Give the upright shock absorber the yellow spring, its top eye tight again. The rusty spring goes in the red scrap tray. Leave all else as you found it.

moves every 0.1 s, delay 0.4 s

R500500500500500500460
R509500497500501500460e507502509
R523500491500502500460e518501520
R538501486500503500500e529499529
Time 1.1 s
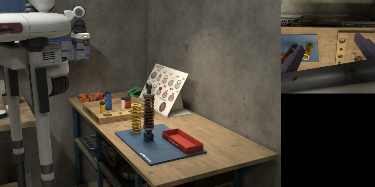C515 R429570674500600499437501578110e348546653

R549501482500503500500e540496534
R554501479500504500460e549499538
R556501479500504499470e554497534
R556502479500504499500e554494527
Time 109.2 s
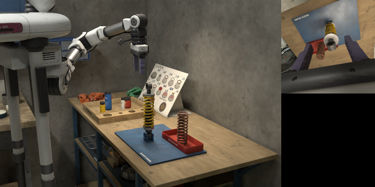C515 R503580634500600500466500594070e432549681

done
